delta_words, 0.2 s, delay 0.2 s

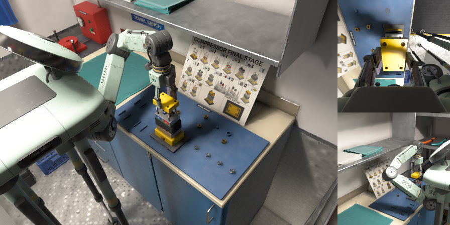R -69 668 750, 0 100 0, -69 0 -72, 58. Base. Camera 912, -6 70 71, 100 9 0

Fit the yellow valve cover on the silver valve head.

R left 1 down 13 away 2 close 10 B500500500
